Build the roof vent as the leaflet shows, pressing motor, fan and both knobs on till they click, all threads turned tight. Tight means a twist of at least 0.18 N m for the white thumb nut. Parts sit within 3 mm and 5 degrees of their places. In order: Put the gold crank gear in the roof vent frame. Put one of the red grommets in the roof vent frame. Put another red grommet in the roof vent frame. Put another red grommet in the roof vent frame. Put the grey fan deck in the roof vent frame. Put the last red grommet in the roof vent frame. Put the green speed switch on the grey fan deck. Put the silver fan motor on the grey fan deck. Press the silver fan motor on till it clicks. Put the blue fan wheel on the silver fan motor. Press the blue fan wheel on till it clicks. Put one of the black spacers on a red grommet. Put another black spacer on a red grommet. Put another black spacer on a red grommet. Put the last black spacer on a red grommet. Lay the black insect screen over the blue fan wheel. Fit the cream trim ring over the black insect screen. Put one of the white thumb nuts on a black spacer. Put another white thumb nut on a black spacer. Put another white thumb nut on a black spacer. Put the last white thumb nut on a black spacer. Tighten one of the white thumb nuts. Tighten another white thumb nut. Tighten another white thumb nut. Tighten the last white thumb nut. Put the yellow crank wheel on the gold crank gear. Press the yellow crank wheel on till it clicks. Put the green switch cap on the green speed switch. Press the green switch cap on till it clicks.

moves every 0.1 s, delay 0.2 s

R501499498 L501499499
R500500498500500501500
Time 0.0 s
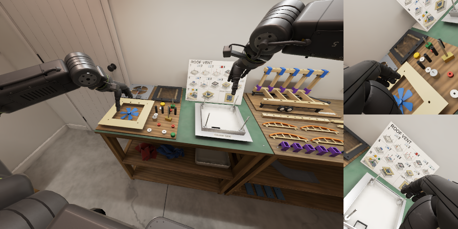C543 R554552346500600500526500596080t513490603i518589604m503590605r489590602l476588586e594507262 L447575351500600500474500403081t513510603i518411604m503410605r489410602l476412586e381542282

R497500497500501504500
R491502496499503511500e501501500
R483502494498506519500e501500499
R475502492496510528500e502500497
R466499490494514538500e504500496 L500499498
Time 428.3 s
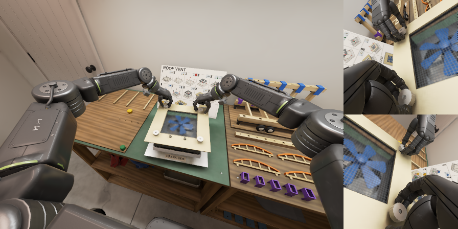C543 R537600367500600500414500551034t513514604i520562605m505561604r492534554l482533549e586552289 L490600376501600500402501480015t511475604i520445606m504449604r492464547l482465543e419549319

L501501497500520500500
L501501497500521500500
Lt504472487i497521491m501510495
L501501497499507501500
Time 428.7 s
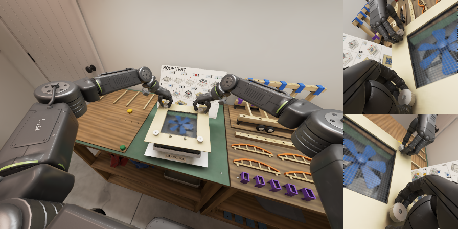C543 R537600367500600500414500551034t513514604i520562605m505561604r492534554l482533549e586552289 L490600377501600500400501491015t511475604i520444606m504449604r492464547l482465543e421551320

hold
hold
hold
Lt501471487i497522491m499509495
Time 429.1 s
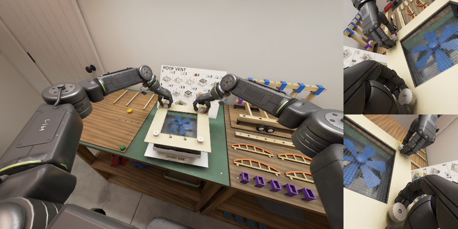C543 R537600367500600500414500550034t513514604i520562605m505562604r492534554l482533549e586552289 L490600376501600500400501499015t513475604i520444606m505450604r492464547l482465543e422552320

hold
L502501499500504500500t502468485i496523490m499510495
L501501499500516501500
L501501499500524501500t502467484i493523489
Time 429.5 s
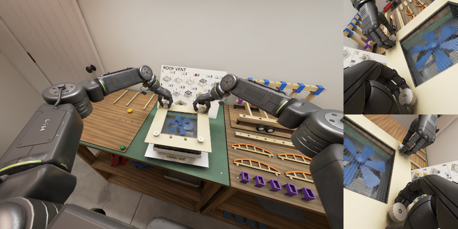C542 R537600367500600500414500550034t513515604i520562605m505562605r492534554l482533549e586552289 L490600376501600500400501499015t513475604i523445605m505450604r492464547l482465543e423552320

L502501500499522500500t503468484i490522490m500511495
hold
hold
hold
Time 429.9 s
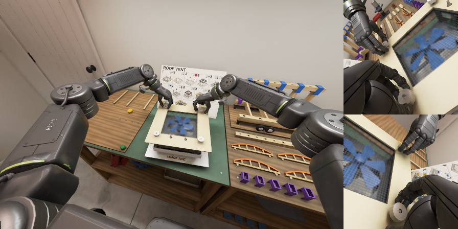C542 R537600367500600500414500550034t513515604i520562605m505562605r492534554l482533549e586553290 L490600376500600500401500517015t513475604i521445605m504450604r492464547l482465543e427553322

hold
hold
L502501502500499501500t501478491i498517494m501508496
L501501502500498501500t500495499i499504499m500502499
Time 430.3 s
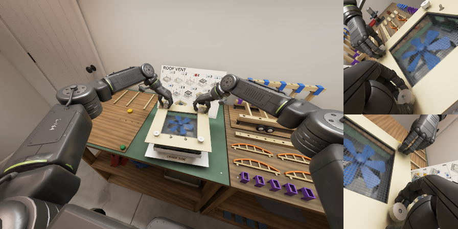C542 R537600367500600500414500551034t513515604i520562605m505562605r492534554l482533549e586553289 L490600376501600499402501522015t513475604i520444606m504450604r492464547l482465543e429554323

L501501502500497501500t500501500i500499500m500499500
L501501502500497500500t500501500i499498500m500498500
L501501502500497500500t500501500i499498500m500497500
L501499501500497500500t499502500i499498500m500497500
L502489500t499507500i499494500m500492501r500500501l500500501e498489499
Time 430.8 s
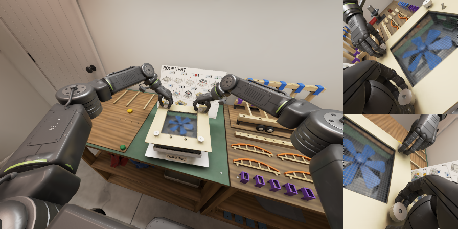C542 R537600367500600500414500551034t513515604i520562605m505562605r492534554l482533549e585553290 L490600376500600499402500519020t514477604i520442606m503448604r492464547l482465543e428554323

L505477496500497500500t499509500m501491501r500500503l501502504e495484498
L515471481500494500500t499506500i500497500r500501504l500501503
L527473463500490500500t499502500i501500499m502496500r500502506l500502504
L538483446500485500500l500500503
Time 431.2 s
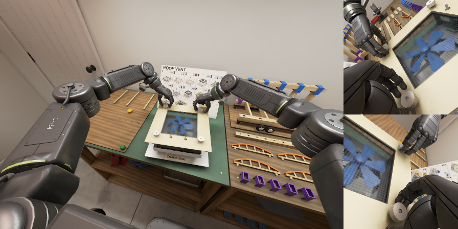C542 R537600367500600500414500551034t513515604i520562605m505562605r492534554l482533549e585552289 L491595376500600499401500516033t513484604i519436606m504440605r492464549l482466545e427549322

L546493435500483500500t500499500i500501500e479478489
L550501428500481500500r500501502l501500502e490475492
L552504425499481499500e499471494
L552506424499481499500r500500501e512467497
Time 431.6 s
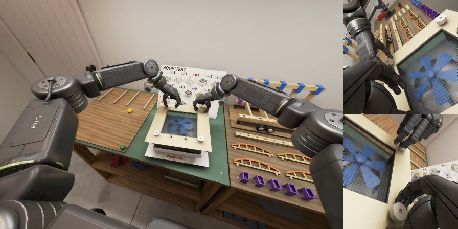C542 R537600367500600500414500551034t513515604i520562605m505562605r492534554l482533549e586552289 L500590363499600500400499504035t512485604i520437605m505438605r492466554l482466548e421545319

L552506425499481499500
L550507428499482499500
L545509434499483499500
L533516451498487499500
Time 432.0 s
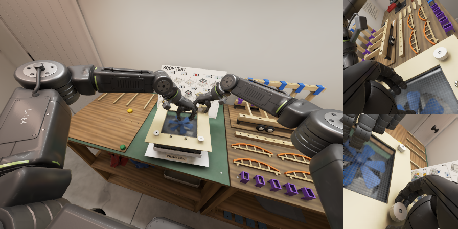C542 R537600367500600500414500551034t513515604i520562605m505562605r492534554l482533549e585552290 L517591337499600501402499480034t513484604i520437606m505437605r492466555l482467549e426532318

L521521470
L510519486499496499500
hold
hold
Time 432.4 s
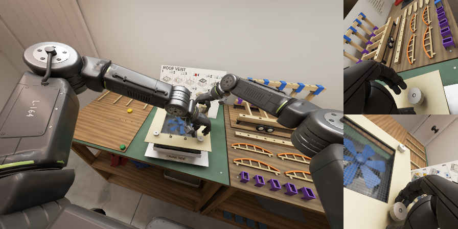C542 R537600368500600501414500551034t513516604i520563605m505563605r492534554l482533549e585552290 L527596322499600500405499468034t513484604i520437606m505437605r492466555l482467550e435528320

hold
L501501501
hold
hold
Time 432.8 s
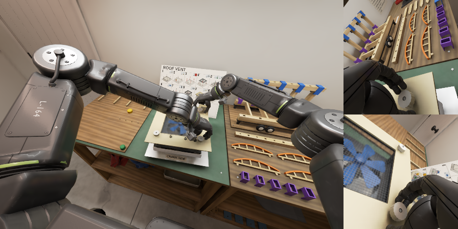C542 R537600367500600501414500551034t513516604i520563605m505563605r492534554l482533549e585552290 L528598321500600500406500467034t513484604i520437606m505437605r492466555l482467550e436529320

L497501500
L490501498e490497497
L490501492e491496497
L496501482
L510501484
L525501495i500503499
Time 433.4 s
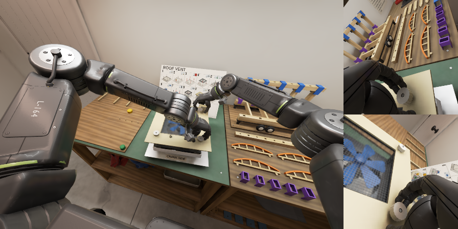C542 R537600367500600500414500551034t513516604i520563605m505563605r492534554l482533549e585552290 L526598320500600500406500467036t513484604i520436606m505436605r492466555l482467550e434528319

L524501516m500506499
L512501535m500502500
L491501535i500499500e487503499
L471501524e470501495
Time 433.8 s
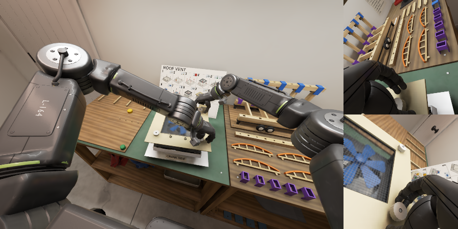C542 R537600368500600501414500551034t513516604i520563605m505563605r492534554l482533549e585552290 L531598318500600500406500467034t513484604i520438605m505437605r492466555l482467550e439528320

L471501505t493493499
L483501486t498496500
L498500474t500499500
L508500469
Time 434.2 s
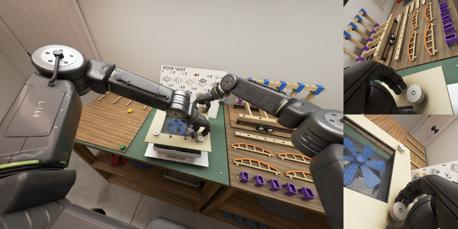C542 R537600367500600501414500551034t513516604i520563605m505563605r492534554l482533549e586552289 L525598324500600500406500467034t512484604i520437605m505438605r492466555l482467550e432529319

L518501476i501505500
L528501492i501507500e529498504
L525501514i500503500e524501504
L512501534i500501500e509502502
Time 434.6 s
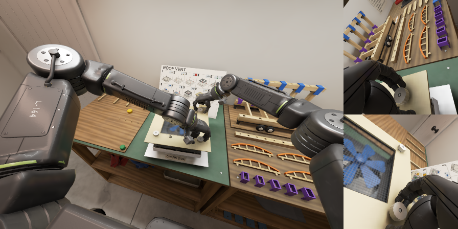C542 R537600367500600500414500550034t513516604i520563605m505563605r492534554l482533549e585553290 L527598317500600500406500466036t513484604i520437605m505434606r492466555l482467550e436529320

L491501535i500499500e487503499
L471501524t497498500e470502495
L471501505t493493500
L483501486
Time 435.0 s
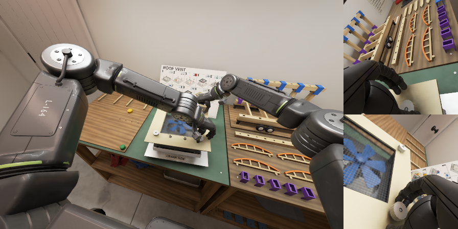C542 R537600368500600501414499551034t513517604i520563605m505564605r492534554l482533549e585553290 L530598324500600500406500467039t516489605i520438605m505438605r492466555l482467550e436529320

L498501474t499499500
L508501469
L518501476t501500500
L528501492i500506499
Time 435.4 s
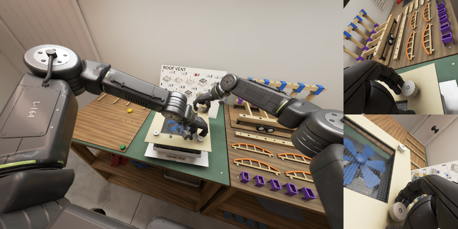C542 R537600367500600500414500551034t513516604i520563605m505563605r492534554l482533549e586552289 L524598322500600500406500466036t512484605i519433606m505438605r492466555l482467550e432529319

L525501514i500502500e524499504
L512501534e509501502
L491501535e488502499
L472501524i500499500e470502495
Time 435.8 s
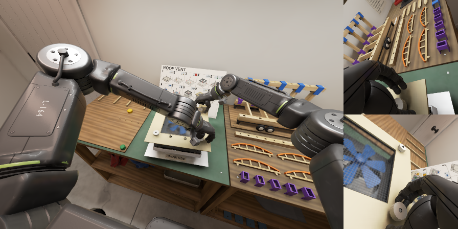C542 R537600368500600501414499551034t513516604i520563605m505563605r492534554l482533549e585552290 L531598318500600500406500467033t513484605i520438605m505437605r492466555l482467550e439529320

L471501505t492493499
L483501486t497496499
L498501474t499499500
L508501469
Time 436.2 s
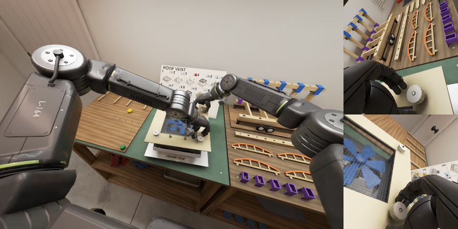C542 R537600367500600501414499551034t513516604i520563605m505563605r492534554l482533549e585552289 L526598325500600500406500467034t513485605i520437605m505438605r492466555l482467550e433529319

L518501476t501501500i501505500
L528501492i500506500
L525501514i500502500e524499504
L512501534
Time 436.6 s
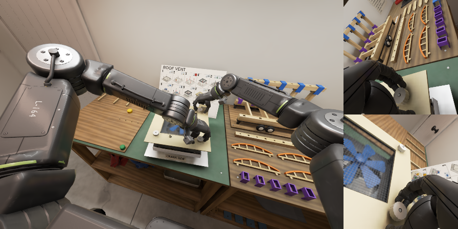C542 R537600367500600500414500550034t513516604i520563605m505563605r492534554l482533549e585552289 L526598317500600500406500466036t512484605i520436605m505433606r492466555l482467550e434528319

L491501535i500499500
L471501524t497498500
L471501506t493492500
L483501486t497496500
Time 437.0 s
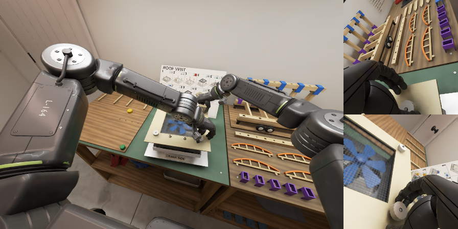C542 R537600368500600501414499551034t513517604i520564605m505564605r492534554l482533549e585553290 L530598324500600500406500467039t517490605i520438606m505438605r492466555l482467550e436529320

L498501474t499499500e500496498
L508501468e511495500
L518501476t501501500i501505499e521495502
L528501492i500506499
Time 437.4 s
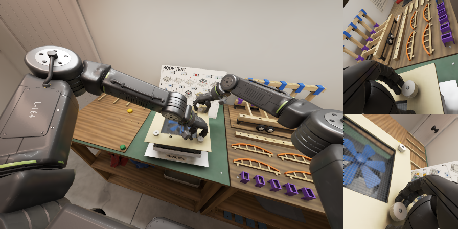C542 R537600367500600500414500551034t513516604i520563605m505563605r492534554l482533549e586552289 L524598322500600500406500466036t512483605i519433606m505438605r492466555l482467550e432529319

L525501515i500502500
L512501534
L500501537i500499500
L495501528
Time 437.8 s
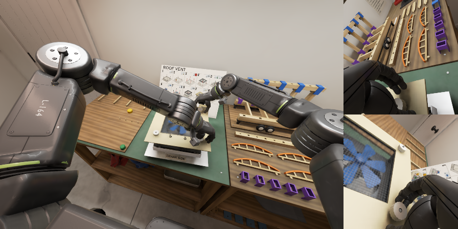C542 R537600368500600501414499551034t513516604i520563605m505563605r492534554l482533549e585552290 L531598319500600500406500467034t513484605i520438605m505437605r492466555l482467550e440528320

Lt492491499
Lt495490499
Lt499497499
Lt501500500
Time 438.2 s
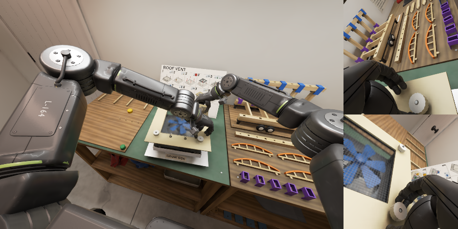C542 R537600367500600501414500551034t513516604i520563605m505563605r492534554l482533549e586552289 L530598326500600500406500467036t513486605i520437605m505438605r492466555l482467550e438529320

hold
L491501500
L476501497e476498495
L473501490e474497494
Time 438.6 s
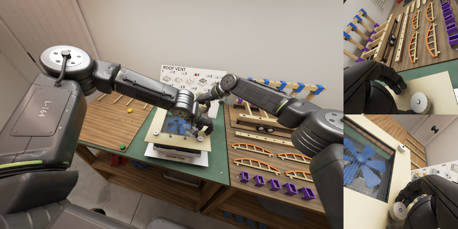C542 R537600367500600501414500551034t513516604i520563605m505563605r492534554l482533549e585552290 L530598327500600500406500467033t512484604i520437605m505438605r492466555l482467550e438529320

L483501480e484497496
L498501473e500497499
L508501469e511496501
L518501476i501506500e520497503
